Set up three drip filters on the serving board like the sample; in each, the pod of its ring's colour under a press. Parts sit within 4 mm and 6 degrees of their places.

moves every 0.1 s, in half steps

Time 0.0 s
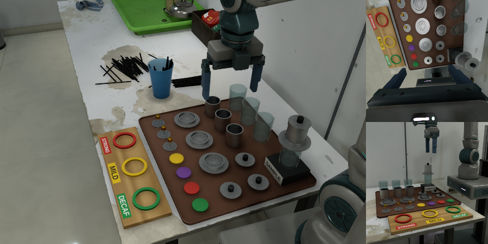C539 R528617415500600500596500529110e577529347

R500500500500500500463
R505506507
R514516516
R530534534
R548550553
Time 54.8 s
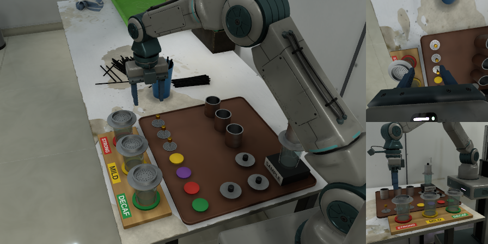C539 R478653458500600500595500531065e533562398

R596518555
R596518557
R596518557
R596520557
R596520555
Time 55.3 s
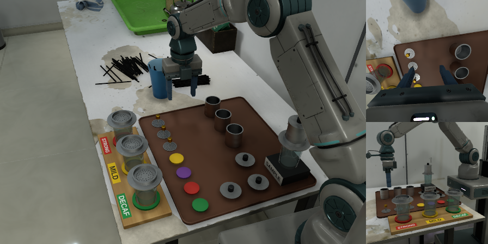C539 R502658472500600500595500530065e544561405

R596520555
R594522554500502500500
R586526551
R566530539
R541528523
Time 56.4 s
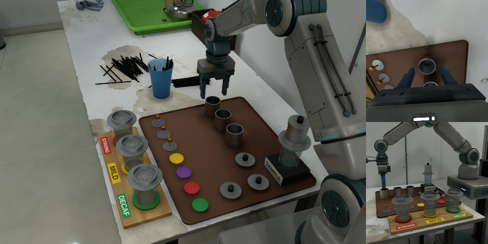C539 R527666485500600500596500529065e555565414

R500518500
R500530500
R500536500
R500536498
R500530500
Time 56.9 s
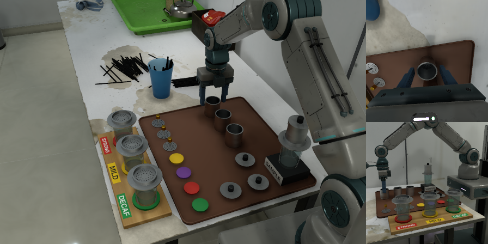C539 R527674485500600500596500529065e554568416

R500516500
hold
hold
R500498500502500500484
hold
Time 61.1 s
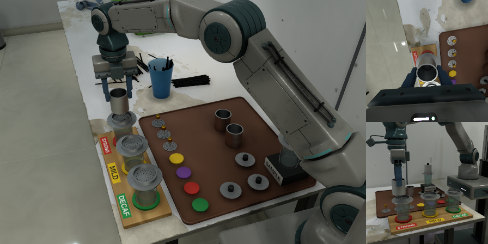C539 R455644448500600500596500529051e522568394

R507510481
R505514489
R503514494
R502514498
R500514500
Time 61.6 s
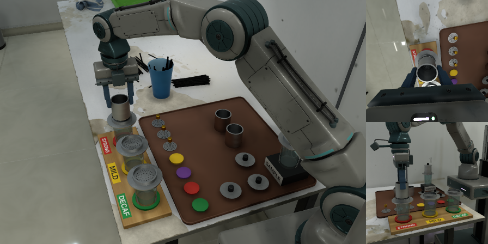C539 R456648445500600500596500529051e523566392

R500516500
R500514500
R500510500
hold
R502502500
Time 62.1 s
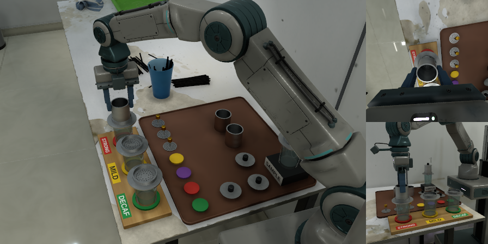C539 R456650446500600500596500529051e522567393

hold
hold
R500500500
R500500500502500500511
hold
R500500500500500500500
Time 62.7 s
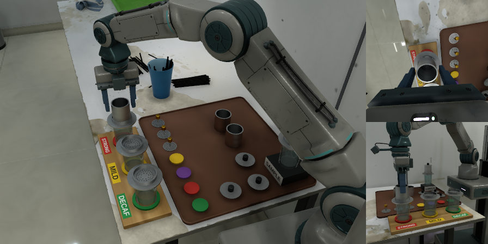C539 R456650446500600501596500529062e522567392

hold
R500500500
hold
hold
R500492500
R500482500
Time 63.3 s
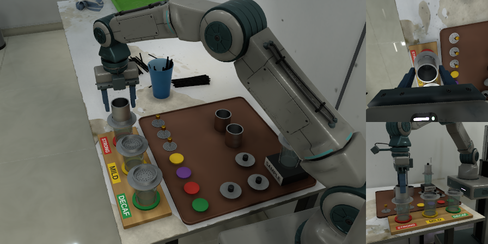C539 R456650446500600501596500529062e522567393

R500472500
R502466500
R508456501
R516450504
R531458508
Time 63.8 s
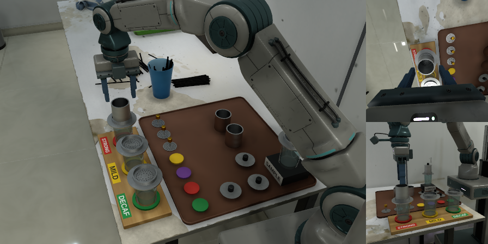C539 R457641446500600501596500529062e524564391

R545472514500500500503
R564492518
R578506522
R589522526
R595532528
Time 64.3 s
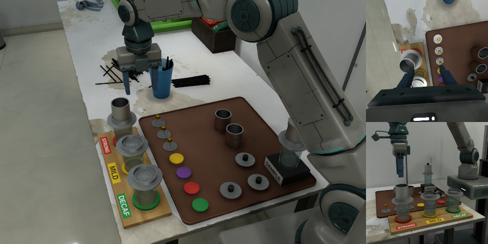C539 R474639450500600501596500529065e534556391

R599538529
R601538529
R601538527
R601538527
R599538529
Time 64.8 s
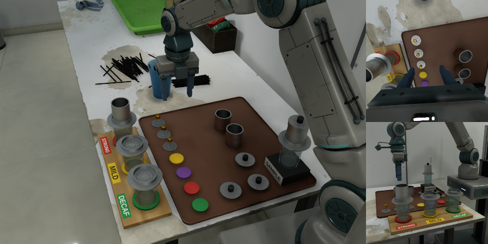C539 R497648456500600501596500529065e545551393

R599538529
R599540529
R599542527
R597544527
R587546525
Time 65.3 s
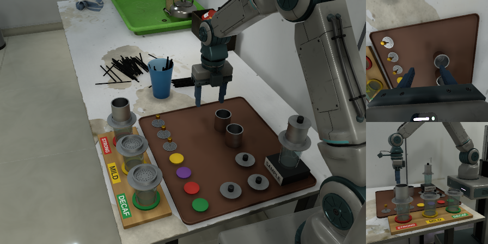C539 R524660464500600500596500529065e555551398

R564542518
R539534511
R518518504
hold
R500500500
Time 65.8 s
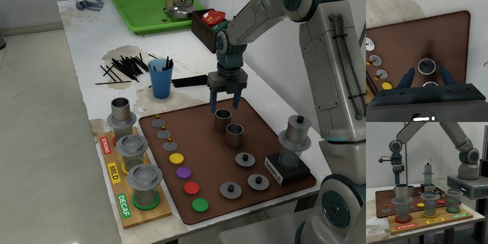C539 R534666467500600501596500529065e558553402

hold
hold
hold
R500506500
R500516500
R500530500
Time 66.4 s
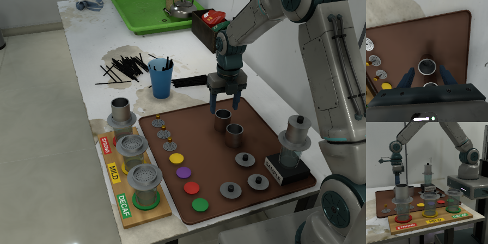C539 R534668467500600501596500529065e558553403

R500538500
R500536500
R500528500
R500516500
hold
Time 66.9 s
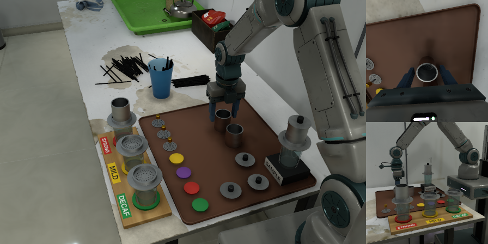C539 R534675467500600501596499529065e556557406

hold
R500498500500500500484
hold
hold
R500500500500500500496
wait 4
R500496500
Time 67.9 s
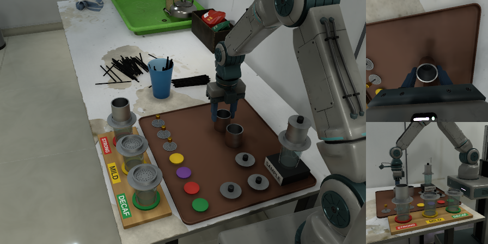C539 R534676467500600500596499529051e556557406

R500490500
R500484500
R498480498
R485470490
R467460478
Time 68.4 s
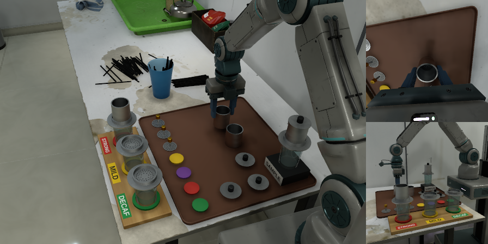C539 R533671466500600500596500529051e557555404

R441452460
R422450446
R411450438
R409452436
R409456436
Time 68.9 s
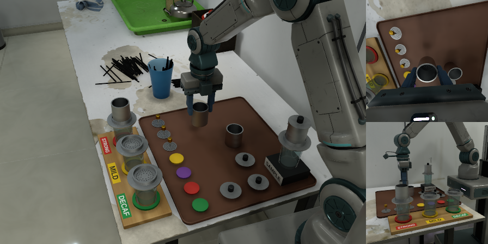C539 R512658452500600501596499529051e550548393

R409456436
R409456436
R409456436
R409456436
R409456436
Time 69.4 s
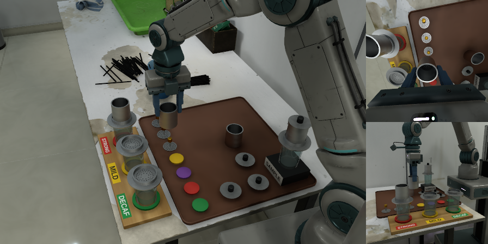C539 R488647436500600501596500529051e544545383

R407458438
R409464438
R419478443
R433492453
R455510470
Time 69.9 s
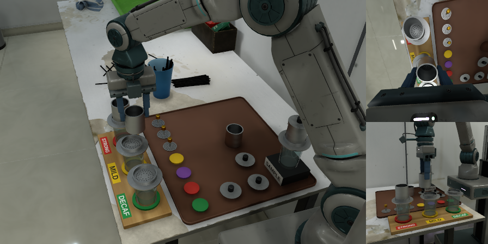C539 R468641422500600501596500529051e536547377

R474522483
R489518493
hold
hold
hold
hold
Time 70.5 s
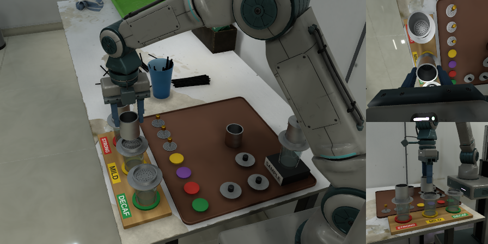C539 R466644421500600501596500529051e533549377

R505502491
R508506483
R507510481
R504514486
R503514494
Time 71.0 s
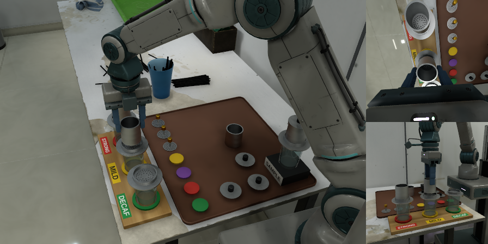C539 R467646417500600501596500529051e534548376

R502514498
R500516500
R500516500
R500514500
R500510500
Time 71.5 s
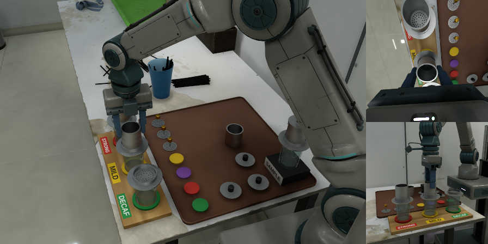C539 R467650417500600501596500529051e533549377

hold
hold
hold
R500500500500500500511
hold
hold
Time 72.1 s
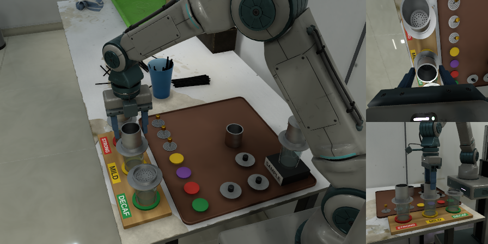C539 R467651417500600501596500529062e532549377

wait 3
R500492500
R500482500
R500472500
R502466500
R508458503
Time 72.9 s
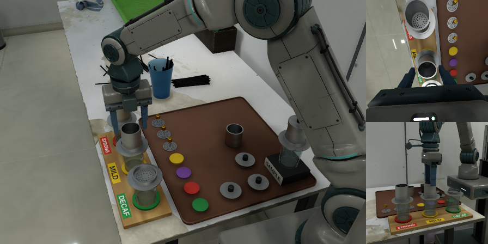C539 R467646417500600501596500529062e534548376

R515452506
R529458512
R544472518500500500503
R561492526
R573506531
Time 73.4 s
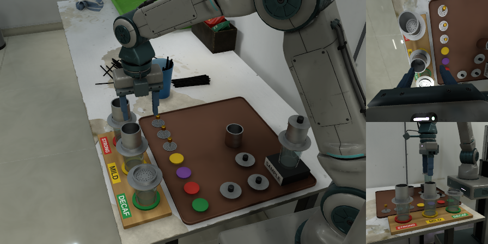C539 R475638421500600501596500529065e541543374

R582522537
R590530540
R596536541
R596538541
R596540541
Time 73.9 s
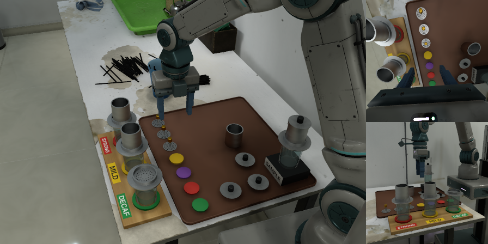C539 R498645430500600501596500529065e550540376

R596540541
R596538541
R596538541
R594540540
R594542540
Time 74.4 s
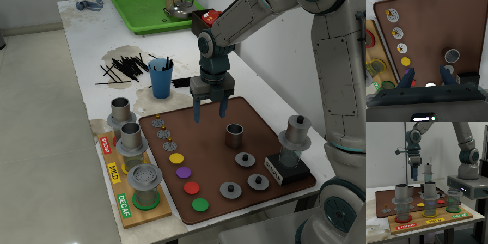C539 R522655440500600500596500529065e557540382

R592544540
R586546537
R563542526
R538534515
R515518506
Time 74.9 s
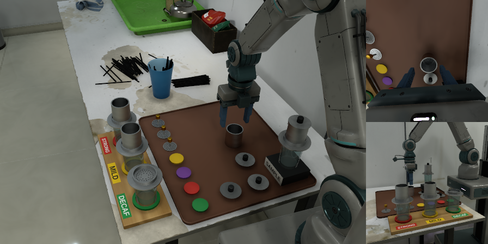C539 R540666448500600500596500529065e561544390

hold
hold
hold
hold
R500508500
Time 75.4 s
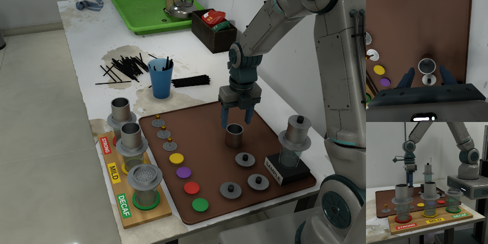C539 R541666448500600500596500529065e561544391

R500518500
R500530500
R500536500
R500536500
R500528500
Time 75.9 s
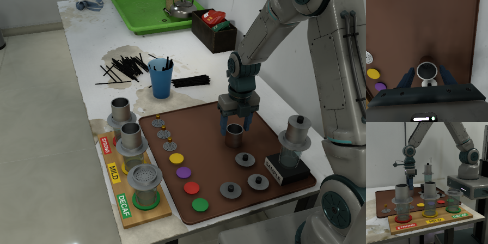C539 R541674448500600500596500529065e560547395

R500516500
hold
hold
R500500500500500500484
hold
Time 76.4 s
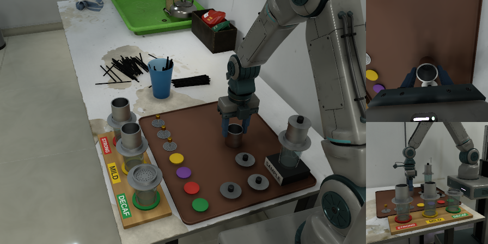C539 R541676448500600501596500529051e559548396

hold
R500500500500500500496
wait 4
R500496500
R500490500
R500484500
R498480498
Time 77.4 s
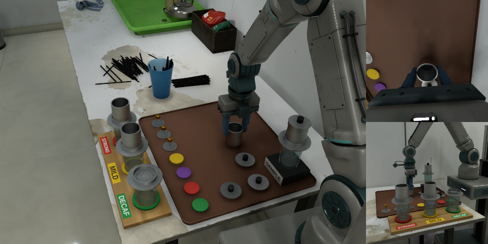C539 R541674448500600500596500529051e559547395

R485470488
R469460472
R446452451
R428450436
R417452427
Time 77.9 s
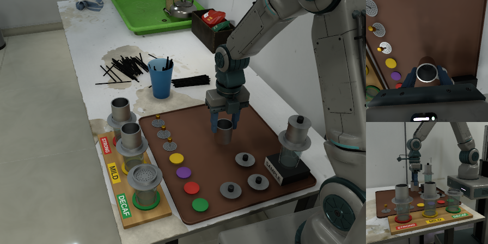C539 R529663438500600501596500529051e558542385

R415454425
R417456425
R415456427
R415456427
R415456425
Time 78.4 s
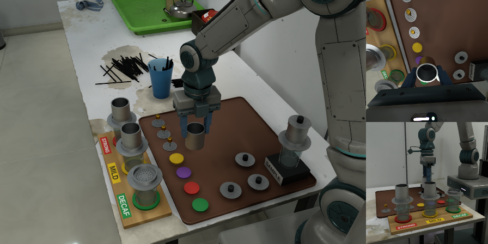C539 R507652419500600501596500529051e554537372

R415456423
R415458425
R413460424
R415462427
R422474432
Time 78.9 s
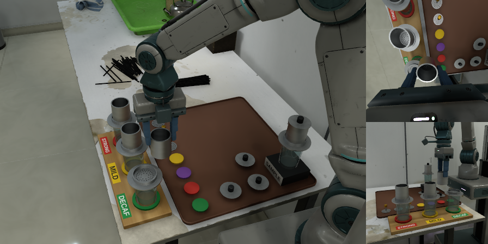C539 R485641400500600501596500529051e551536364

R435490441
R455510460
R475522477
R491518491
R498508498
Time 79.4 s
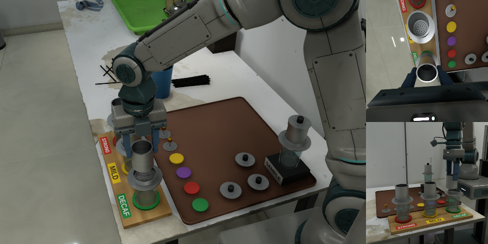C539 R477644393500600501596500529051e545538363

hold
hold
hold
R503504492
R506508483
R507510481
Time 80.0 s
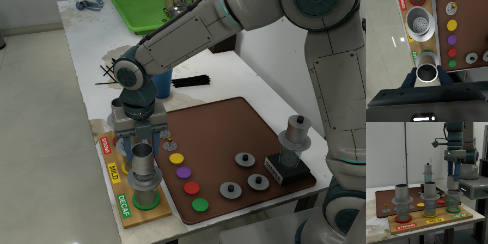C539 R477645391500600501596500529051e545538363

R506512487
R503514494
R500516498
R500516500
R500516500
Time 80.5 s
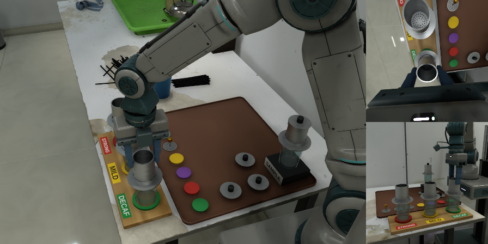C539 R478649389500600500596500529051e544538363

R500512500
R500508500
R500506500
hold
hold
R500500500500500500511
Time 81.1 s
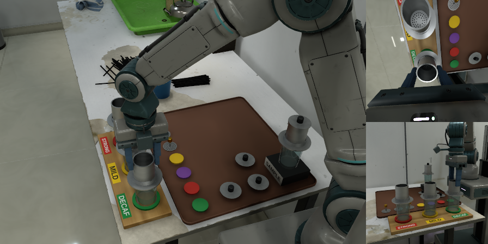C539 R478651389500600501596500529051e543539363

hold
hold
hold
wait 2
R502492500
R502482500
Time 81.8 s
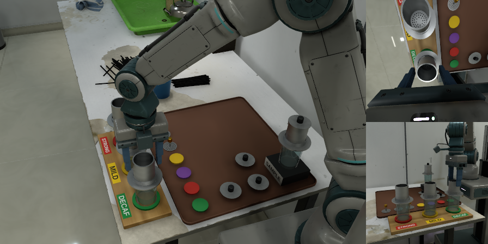C539 R478650389500600501596500529062e543539363

R500472500
R500466500
R506456499
R516450498
R534460498
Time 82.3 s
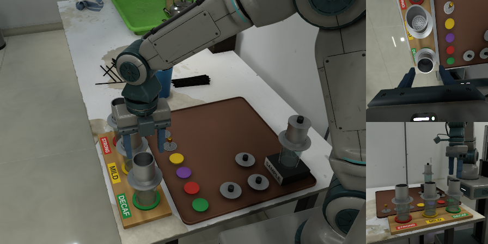C539 R479641389499600501596500529062e548536360

R553478497500500500491
R573504495
R585524495
R587540495
R581548496500498498500
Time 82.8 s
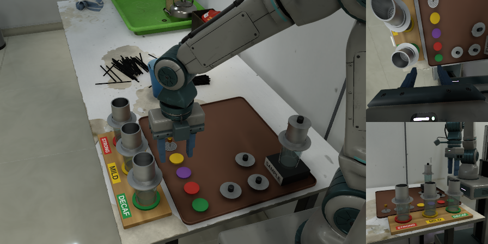C539 R499644388499600501596501529053e560532355

R569560495
R559570495
R547578496
R537586497
R524596499
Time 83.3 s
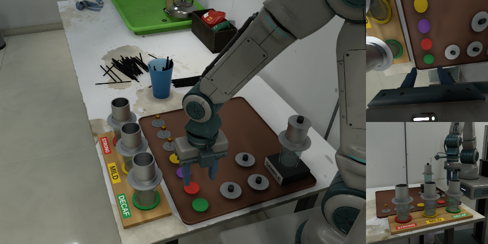C539 R511661387500600501595500530053e558533359

R514598500
R506584499
R502560498
R500532500
hold
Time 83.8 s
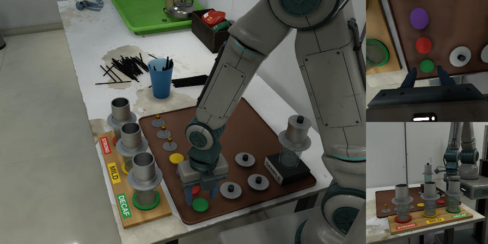C539 R513679387500600501595499530053e543540368

hold
hold
hold
R500510500
R500520500
R500528500
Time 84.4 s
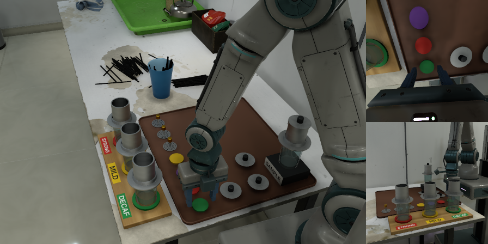C539 R513681387500600501595499530053e542541369

R500528500
R500518500
R500508500
hold
R502500500500500500486
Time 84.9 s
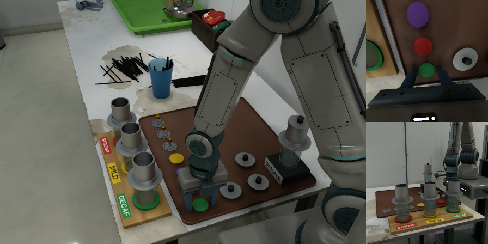C539 R513685387500600501595500530053e538543371

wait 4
R500500500500500500497
hold
hold
R500496500
R500490500
R500484500
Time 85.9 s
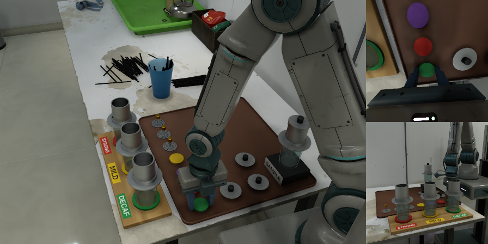C539 R513684387500600501595499530041e539543371

R500480500
R500466500
R500448500
R500422500
R498406502
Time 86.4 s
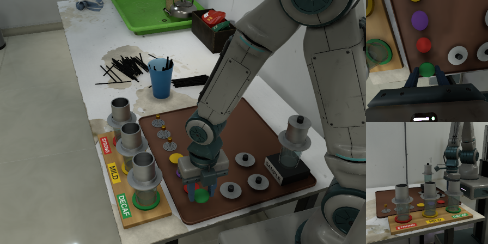C539 R513673387500600501595500530041e548537365

R492402501
R486410502
R477422505
R469430508
R457438509
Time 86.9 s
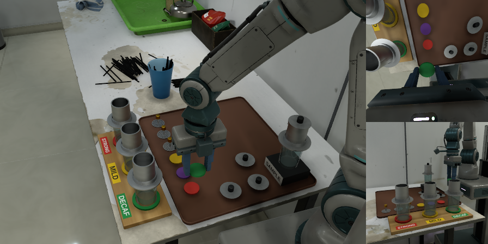C539 R508651388500600501595500530041e562531355

R446446511
R436454512
R428460515
R415468517
R409476519
